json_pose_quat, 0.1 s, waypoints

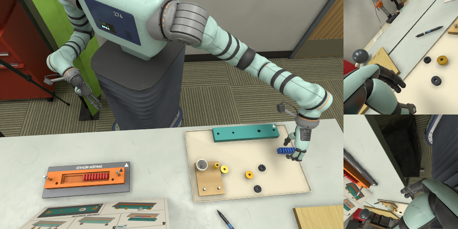R 306 -18 134, 43 87 24, -21 36 -91, 81, tips 13 -10 103, 18 89 104, 3 90 105. L 123 699 111, 1 -1 -100, -88 -48 -1, 33, tips 13 -17 105, 18 -62 105, 3 -62 105. Base. Camera 550 440 792, -45 -21 -87, -47 88 3
{"right": {"position": [0.306, -0.018, 0.134], "rotation": [0.788, -0.564, 0.244, -0.044], "gripper": 0.081, "thumb": [0.013, -0.010, 0.103], "index": [0.018, 0.089, 0.104], "middle": [0.003, 0.090, 0.105]}, "left": {"position": [0.123, 0.699, 0.111], "rotation": [0.001, 0.860, -0.510, 0.008], "gripper": 0.033, "thumb": [0.013, -0.017, 0.105], "index": [0.018, -0.062, 0.105], "middle": [0.003, -0.062, 0.105]}, "base": [0.000, 0.000, 0.000]}

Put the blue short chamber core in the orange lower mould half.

{"right": {"position": [0.307, -0.019, 0.133], "rotation": [0.788, -0.565, 0.240, -0.041]}, "left": {"position": [0.102, 0.711, 0.105], "rotation": [0.006, 0.864, -0.503, 0.007], "middle": [0.003, -0.063, 0.105]}}
